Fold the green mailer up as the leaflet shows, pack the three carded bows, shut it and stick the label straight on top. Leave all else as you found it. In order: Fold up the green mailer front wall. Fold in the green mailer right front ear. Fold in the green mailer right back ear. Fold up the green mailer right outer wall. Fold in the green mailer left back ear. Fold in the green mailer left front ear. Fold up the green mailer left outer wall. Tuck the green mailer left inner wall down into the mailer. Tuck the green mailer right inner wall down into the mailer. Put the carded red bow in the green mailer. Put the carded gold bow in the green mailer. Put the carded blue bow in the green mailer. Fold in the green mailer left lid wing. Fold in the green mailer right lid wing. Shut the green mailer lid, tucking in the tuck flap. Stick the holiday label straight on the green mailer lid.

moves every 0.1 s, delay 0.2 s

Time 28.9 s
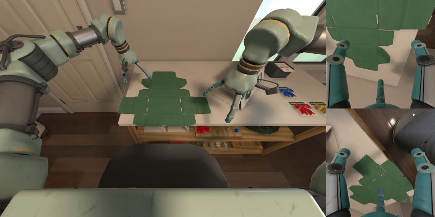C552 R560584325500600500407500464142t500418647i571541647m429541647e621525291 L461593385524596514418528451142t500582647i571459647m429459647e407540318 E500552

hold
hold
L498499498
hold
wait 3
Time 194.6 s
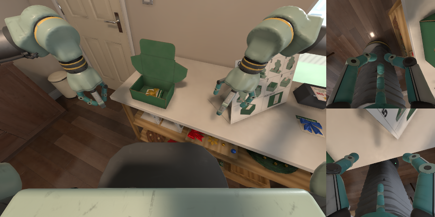C552 R561583324501600500535500406109t500437647i554532646m446531647e624528291 L435584323501600500532500595021t500519647i516491646m484491646e375533290 E500552

B485458446
B489468459
B494484478
hold
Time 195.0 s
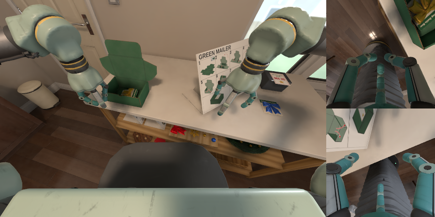C552 R561584324499600500535500406109t500437647i554532646m446531647e621528290 L435582323499600500533501594021t500519647i516491646m484491646e372532291 E500552

hold
hold
hold
hold
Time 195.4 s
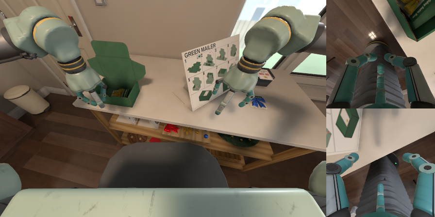C552 R559583325501600500535500407109t500437647i554532646m446531647e622528292 L434584323500600500532500595021t500519647i516491646m484491646e373533290 E500552

hold
hold
R498498499500500500500
hold
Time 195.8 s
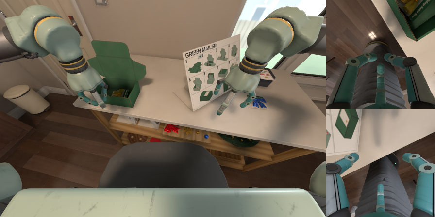C552 R560583324500600500535500406109t500437647i554532646m446531647e622528291 L435583323500600500533500595021t500519647i516491646m484491646e373533290 E500552

R500499499
hold
hold
R523503508500496500500
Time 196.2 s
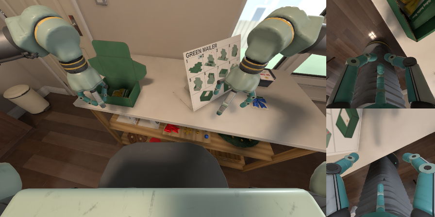C552 R561583324500600500535500406109t500437647i554532646m446531647e623528291 L435583323500600500532500595021t500519647i516491646m484491646e374533290 E500552

R545507518500492500500
R564511526500488500500
R572513528500487500500
R573513529501487500500
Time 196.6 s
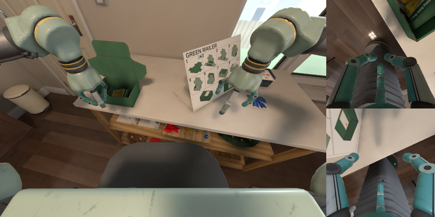C552 R566584326500600500538500408109t500437647i554532646m446531647e625529288 L435583323500600500532500595021t500519647i516491646m484491646e374533290 E500552

R573513529501487499500
R573513529501486499500
R573513529500486499500
R573513529500486499500
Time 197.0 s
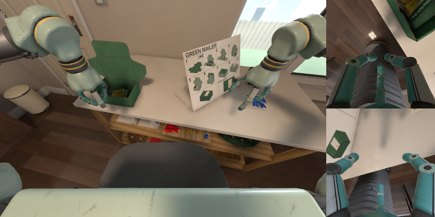C552 R588588336499600500551500414109t500437647i554532646m446531647e631533280 L435583323500600500532500595021t500519647i516491646m484491646e373533290 E500552

R572513529501487499500
R572513528501487499500
R570512528501487499500
R563511525501488499500
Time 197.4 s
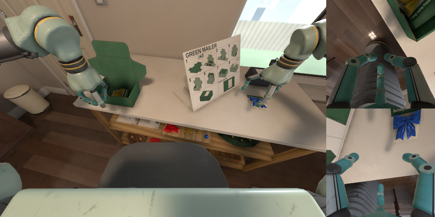C552 R611593346499600499563500423109t500437647i554532646m446531647e632536279 L435583323500600500532500595021t500519647i516491646m484491646e373533290 E500552

R552508521501489499500
R533505513
R516501507
hold
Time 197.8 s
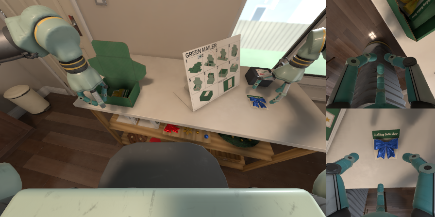C552 R632597355499600500573500431109t500437647i554532646m446531647e629537284 L435583323500600500532500595021t500519647i516491646m484491646e373533290 E500552

hold
R499498499
hold
hold
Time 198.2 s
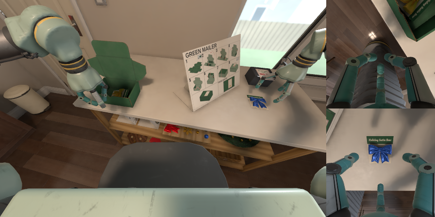C552 R637598357500600500575500434109t500437647i554532646m446531647e628538287 L435583323500600500533500595021t500519647i516491646m484491646e373533290 E500552

hold
R498498499
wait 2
R498514498t500497500i503501500m497502500
R498530496
R498545495
R499548495
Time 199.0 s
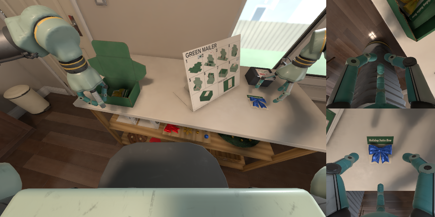C552 R636599357500600500575500434110t500436647i555532646m445531647e628538287 L435583323500600500532500595021t500519647i516491646m484491646e373533290 E500552

R499543496
R499535497
R499522498
hold
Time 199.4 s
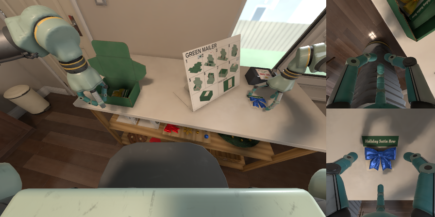C552 R636613356500600500575500434115t500434647i557533646m443533647e629545286 L435583323500600500532500595021t500519647i516491646m484491646e373533290 E500552

hold
hold
hold
Rt500506500i495497500m503498500
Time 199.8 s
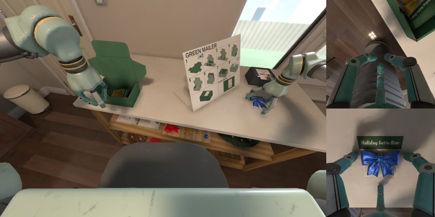C552 R636619356500600500575500434115t500434647i557533646m443533647e629548286 L435583323500600500532500595021t500519647i516491646m484491646e373533290 E500552

Rt500514500i489494500m510494500
Ri489494500
Ri489494501m510495500
Rt500491500i500500501m510494500
Rm510494500
